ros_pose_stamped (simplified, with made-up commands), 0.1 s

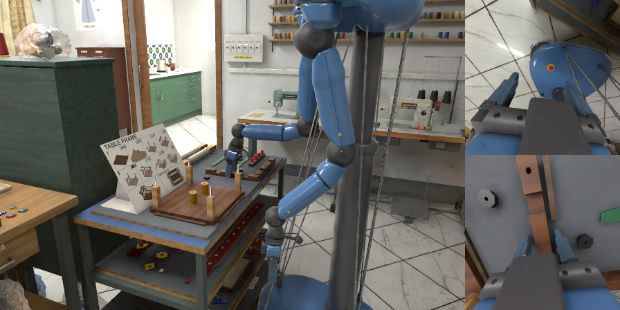R 415 -282 813, 20 -5 -98, -25 -97 0, 49. L 176 216 623, 0 0 -100, 0 -100 0, 94. Base. Camera 154 1357 1436, 14 -94 -30, -99 -15 0
right_pose: {position: {x: 0.4150, y: -0.2824, z: 0.8126}, orientation: {x: 0.987, y: -0.126, z: 0.103, w: 0.015}}
right_gripper: {position: 0.0488}
left_pose: {position: {x: 0.1759, y: 0.2161, z: 0.6230}, orientation: {x: 1.000, y: -0.001, z: 0.002, w: 0.001}}
left_gripper: {position: 0.0940}
base: {forward: 0.0000, left: 0.0000, turn_left: 0.000}

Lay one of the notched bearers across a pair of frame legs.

right_pose: {position: {x: 0.4148, y: -0.2818, z: 0.8107}, orientation: {x: 0.987, y: -0.126, z: 0.103, w: 0.015}}
left_pose: {position: {x: 0.1758, y: 0.2162, z: 0.6229}, orientation: {x: 1.000, y: -0.001, z: 0.002, w: 0.001}}
base: {forward: 0.0000, left: 0.0001, turn_left: 0.000}
